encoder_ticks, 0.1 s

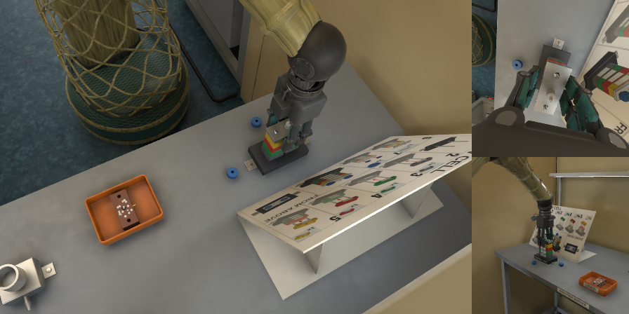R joints 130 -8 12 69 -5 -60 -63, 908 -21 104, 1 -1 -100, 98 -18 1, 47. Torso joints 538. Camera 1110 -380 760, -30 32 -90, 63 77 7
3528,1952,2182,2833,1995,1360,1329,47,538

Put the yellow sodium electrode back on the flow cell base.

3527,1952,2182,2833,1995,1360,1329,50,538
